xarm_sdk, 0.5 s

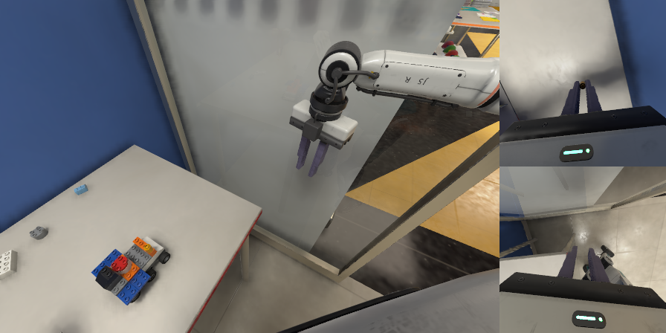R 449 -260 178, 0 1 -100, -87 -50 0, 28. L 246 799 52, -6 9 -99, 83 56 0, 14. Base. Head -15 47. Camera 147 -20 562, 66 -18 -73, -26 -97 0
right.set_servo_cartesian([449.3, -259.7, 177.9, -179.9, 0.3, -60.2])
right.set_gripper_position(183)
left.set_servo_cartesian([246.0, 799.4, 51.7, 179.9, -5.8, 123.9])
left.set_gripper_position(95)
base.move(0.0, 0.0, 0.0)
head.move(-15.0, 47.0)

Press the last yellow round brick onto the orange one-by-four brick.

right.set_servo_cartesian([449.2, -259.8, 178.0, -179.8, 0.3, -60.2])
left.set_servo_cartesian([272.4, 710.2, 104.0, 179.8, -5.9, 95.6])
left.set_gripper_position(0)
base.move(0.0, 0.1, 0.0)
head.move(-14.9, 47.0)
